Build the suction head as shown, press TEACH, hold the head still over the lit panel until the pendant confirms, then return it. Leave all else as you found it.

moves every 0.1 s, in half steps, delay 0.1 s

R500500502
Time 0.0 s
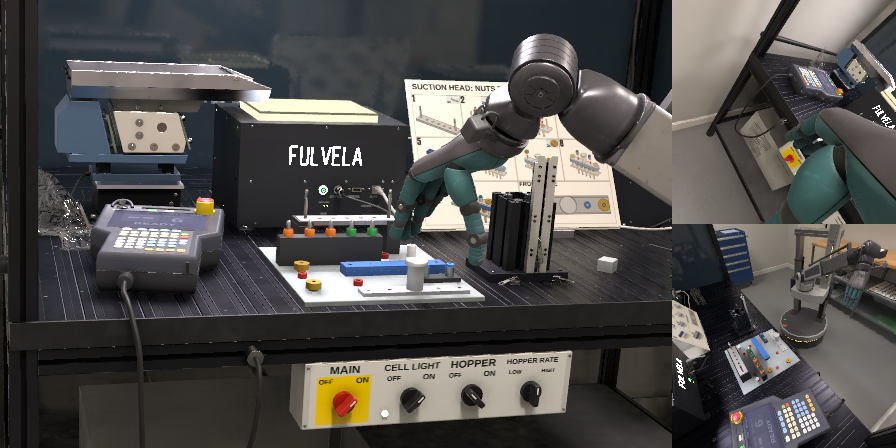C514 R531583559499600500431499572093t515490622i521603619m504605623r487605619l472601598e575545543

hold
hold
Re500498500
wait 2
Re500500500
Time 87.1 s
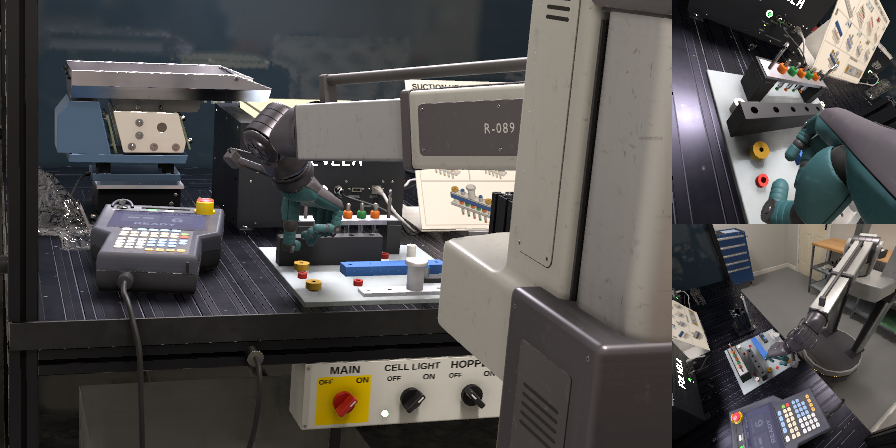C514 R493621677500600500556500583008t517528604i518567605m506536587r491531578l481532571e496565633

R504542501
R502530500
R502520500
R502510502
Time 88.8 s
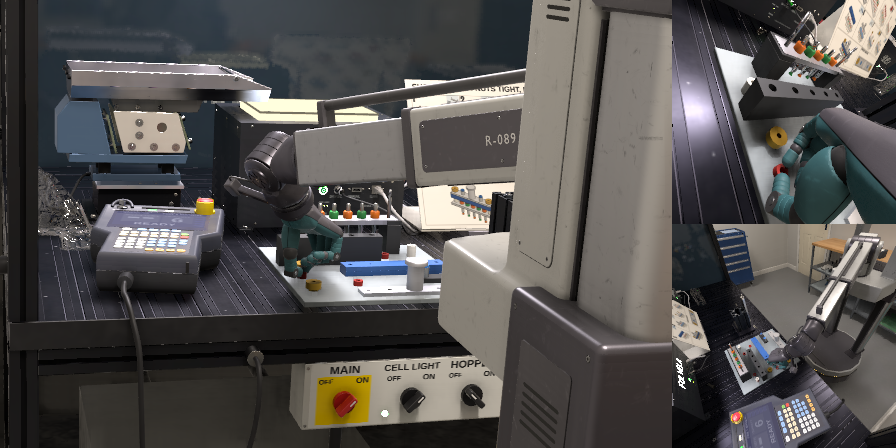C514 R493631677500600500556500583000t517534605i519558604m506536587r491531578l481532571e496574634

Rt501505498i501495498m500498496l502499496
Rt500506497i500495497m500498496r500499496l502499496
Ri501494497m500498496r500499496l502499496
Rt500507496i501493496m500499496r500499496l501500496
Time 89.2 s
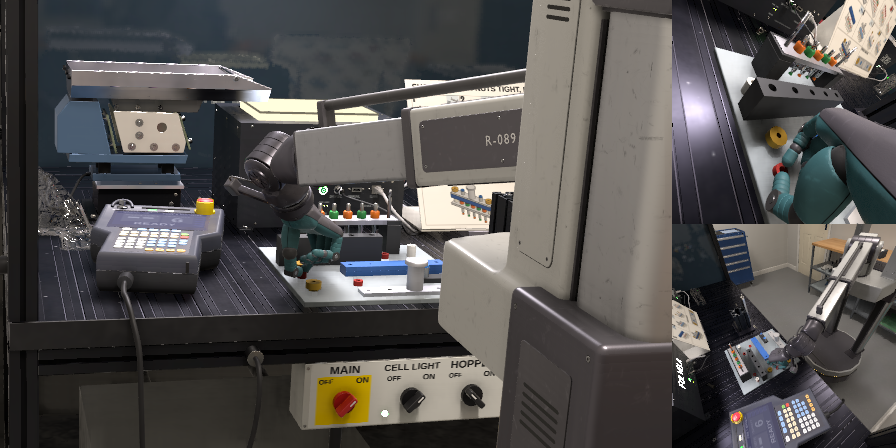C514 R493630677500600500556500583000t518535604i519558604m506534582r492530575l483531566e496574634

R501488504m500499496r500499496l501499496
R503466507t501506496m501499496r500499496l501500497
R506448524500492500500i501494497m501499496r500499496l501500497
R509442549500480500500t501504497i501495497m500499496r500499496
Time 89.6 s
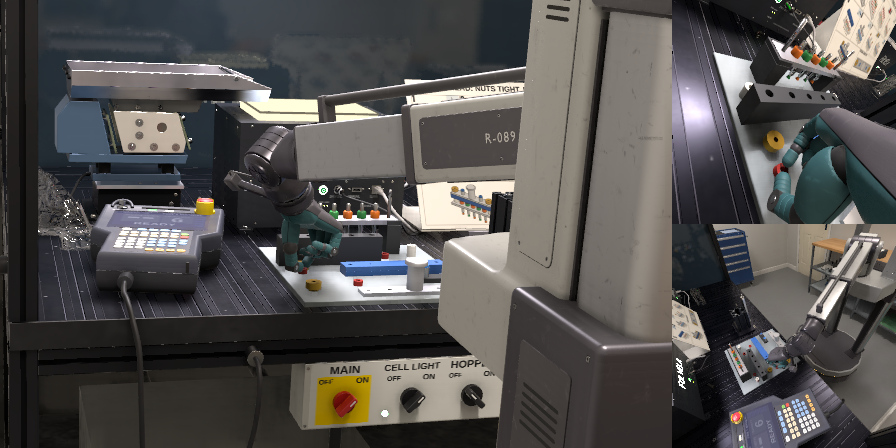C514 R493627678500600500556500583000t517536605i519558604m507533577r492529570l484530561e496571634

R512444574500472500500t501503498i501496498m500500497r500500496
R515452589500468502500l500501500
R518458597500466502500l500501501
R517460599502464500500t500504497i501495497l500501501
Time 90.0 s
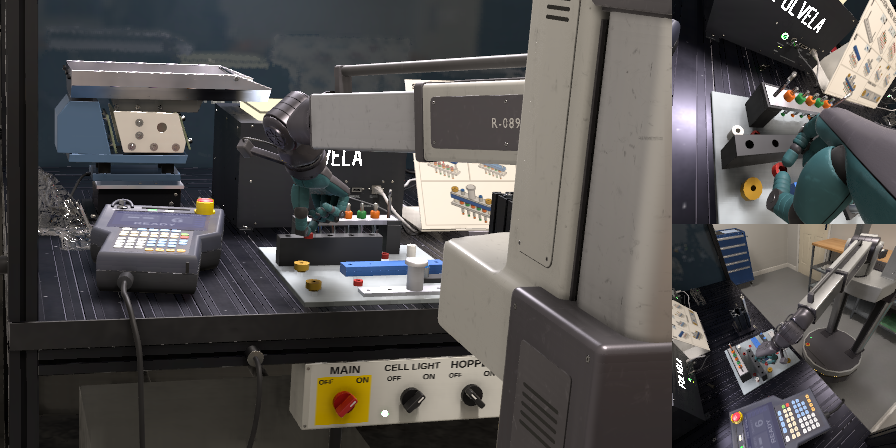C514 R496616691500600499540501592000t518536604i519558604m507532573r492529567l484530559e502561645

R516460597502464500500i501494497m500500498r500500497l501500500
R517462593502466502500t500505496i501493496l500500499
R514474576502472502500t501506496m500500498
R509496549502482500500m500500498r499500497
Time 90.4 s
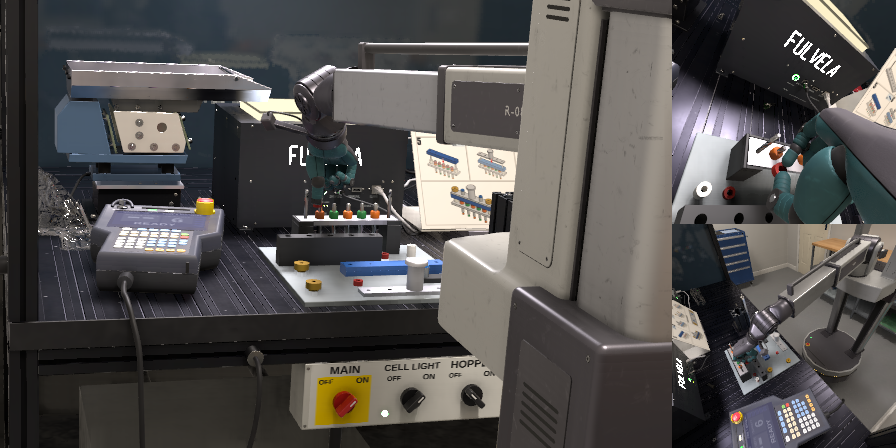C514 R499607711500600499516501599000t517536604i519558604m507532572r492529566l483531558e510554662

R504506523502492500500l501500500
Rt500504497i501494496
R502502500t500502498i501496497
Rt500501499i501496498m500500503r500501500l501500503
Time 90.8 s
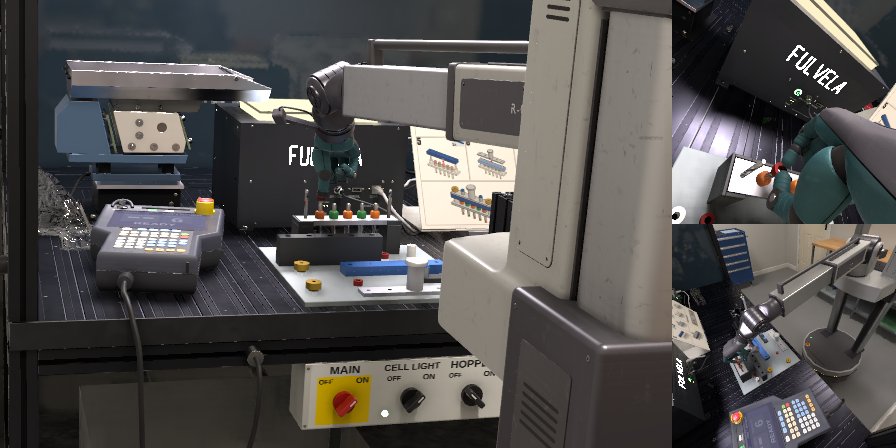C514 R500607718500600500507500600000t518537604i519558604m507532570r492529564l483531557e512554668

Rm500501504r500501502l501500504
Rm500501505l501500504
R500502500r500500501l501500503
R500506500
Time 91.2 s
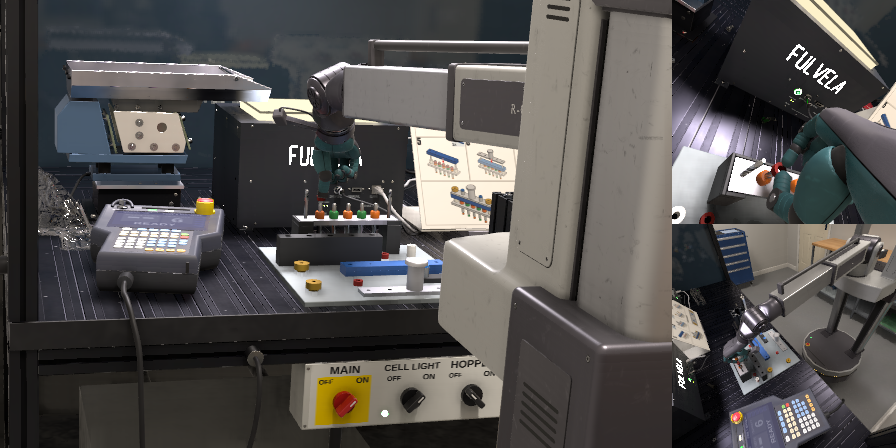C514 R500607718500600500508500600000t518536604i519558604m507533574r492529567l483531559e512554668

R500510500
R500510500
R500510500
R502510502
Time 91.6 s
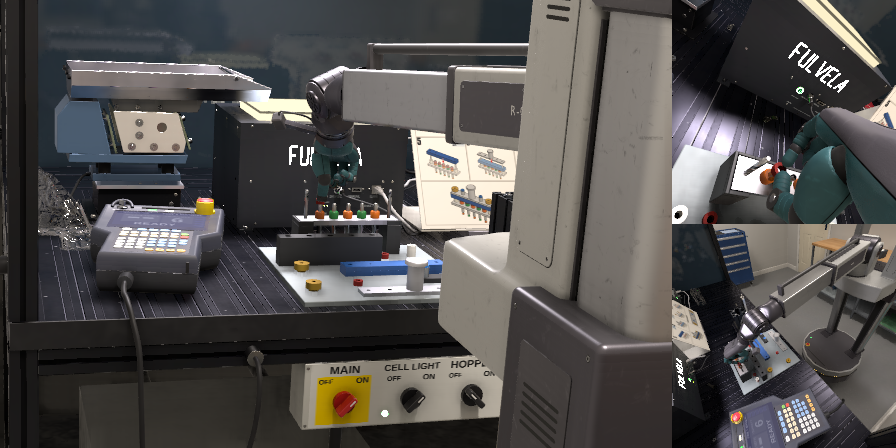C514 R499609718500600500508500600000t518536604i519558604m507533575r492529568l483530560e512556668

R502510502
R502508500m500500501r499500500l500501502
R502508500
R502508500
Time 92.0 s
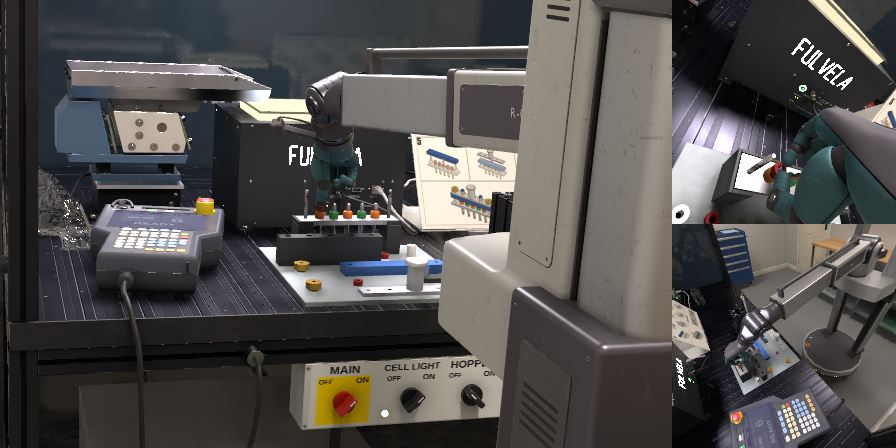C514 R499611718500600500508500600000t518536604i519558604m507533576r492529568l483531560e512558668

hold
hold
hold
Rt500501499i500498498
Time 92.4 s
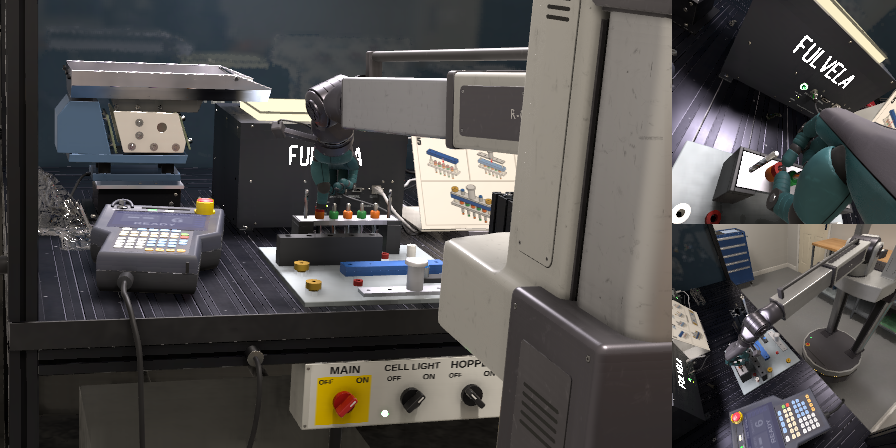C514 R499612718500600500508500600000t518536604i519558604m507533576r492529569l482531561e512558668

Rt501500500i500501500r500500499l500500499
Rt500499500r500500499l500500499
Rr500500501l500500501
Rt500498500i500501501r500500501l500500501
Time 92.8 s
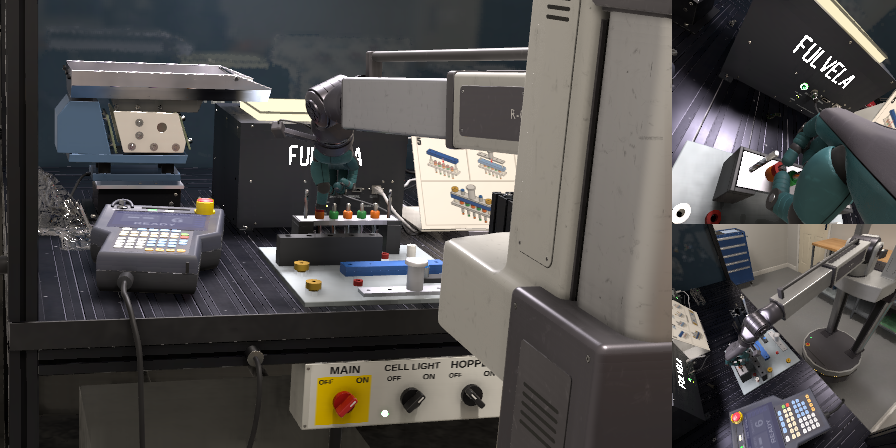C514 R499612718500600500508500600000t518536604i519558604m507533576r492529569l482531560e512558668

Rt500496500i499504501m500501504r500501503l500500504
Rt500493500i499507501m499502507r500501503l500501505
Rt500493500i499508501m499502508r500501503
Rt500496500i499505500r500501503
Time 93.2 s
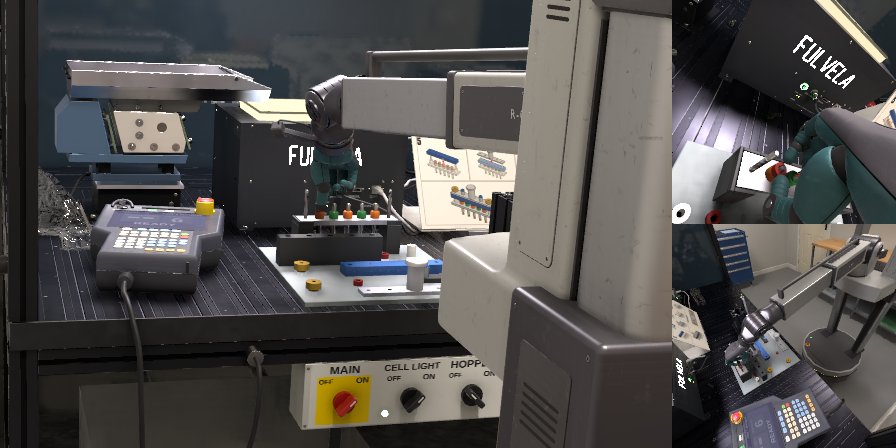C514 R499612718500600500508500600004t518530604i518564605m507534581r492530572l482531565e512558668

Rm500501503r500501503l500501502
Rm500501502r500501503l500501502
Rm500501502r500500503l500500504
hold
Rl501500503
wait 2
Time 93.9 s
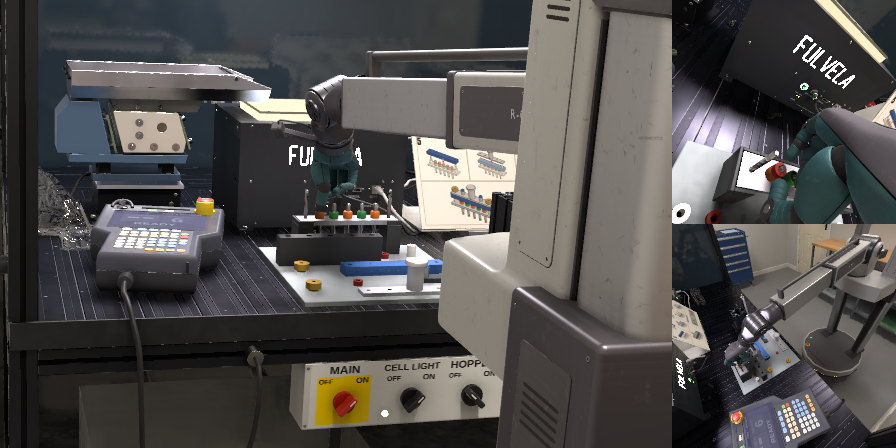C514 R499612718500600500508500600009t518528604i518567605m506536587r492531578l482532570e512558668

R502478500
R503458496
R511460476498504500500
R520478449498510498500
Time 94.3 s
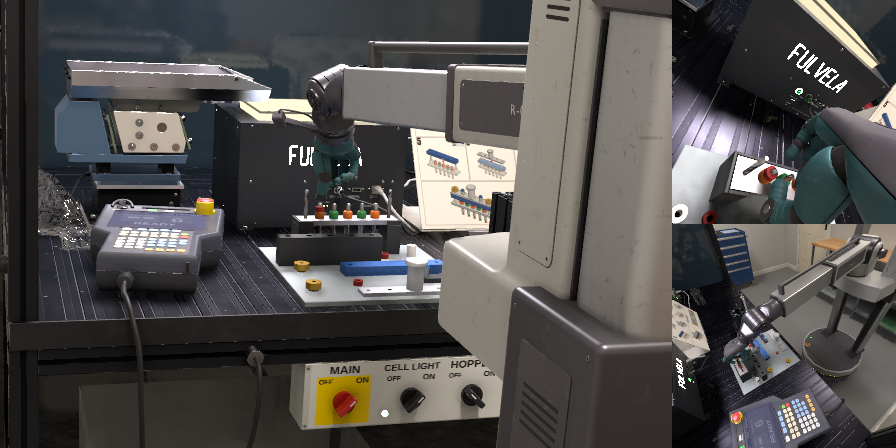C514 R500607717500600500508500600009t518528604i518567605m506536587r492531578l482532570e512555668

R526502428499516496500
R528520418499518494500
R531532414497520493500
R531534412497520493500
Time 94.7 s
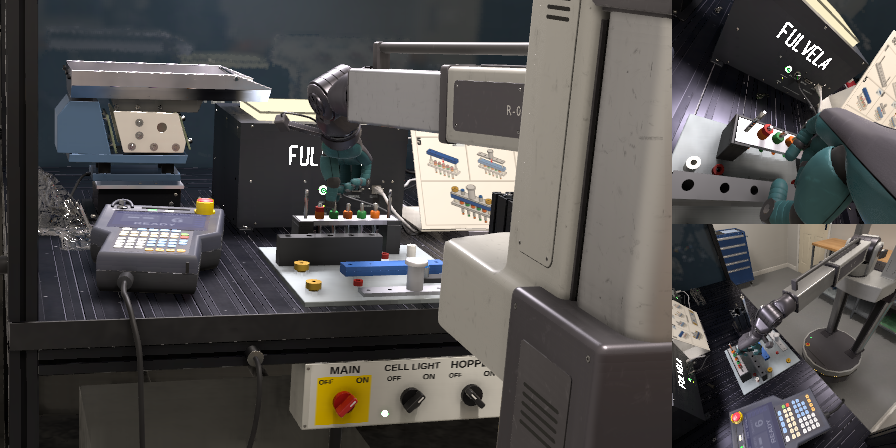C514 R505608701503600499519500598009t518528604i518567605m506536587r492531578l482532570e514554654

R531534412497520493500
R531534414497518493500
R530532418497518493500
R529528424497518495500
